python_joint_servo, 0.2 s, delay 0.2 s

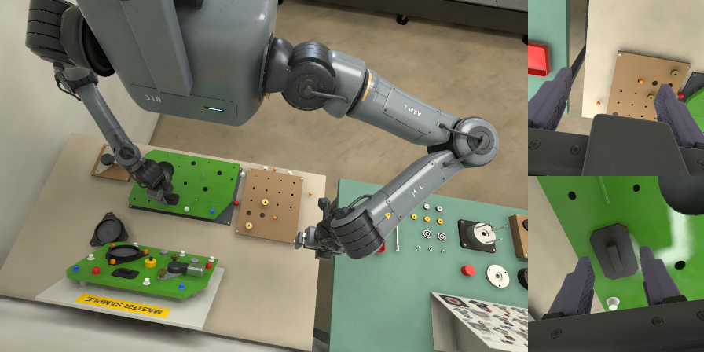R joints -28 34 -36 113 -20 -69 -18, 137 -172 82, 0 0 -100, -99 11 0, 51. L joints 23 81 -41 132 -82 -19 136, 280 369 320, 0 0 -100, 0 -100 0, 94. Torso joints 729. Base. Camera 451 206 1135, -40 -2 -92, -17 98 5
right.servo_j([-0.493, 0.589, -0.633, 1.971, -0.341, -1.207, -0.308])
right.gripper.move(0.051)
left.servo_j([0.395, 1.405, -0.722, 2.308, -1.433, -0.329, 2.374])
left.gripper.move(0.094)
torso.move(0.729)
base.move(0.000, 0.000, 0.000)

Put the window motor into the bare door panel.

right.servo_j([-0.638, 0.562, -0.494, 2.046, -0.286, -1.208, -0.160])
